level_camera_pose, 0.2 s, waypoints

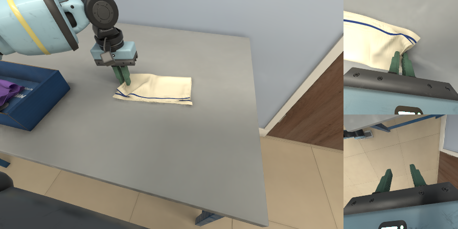R 355 215 153, 0 100 1, 25 -1 97, 46. L -153 340 405, 5 100 0, -100 5 7, 9. Base. Head 14 52. Camera 367, 0 79 62, 100 0 0
R589554288500600501525499597046 L462585351505600500400505507009 B500500500 E500500

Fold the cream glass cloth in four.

L463582351504600500400504507005
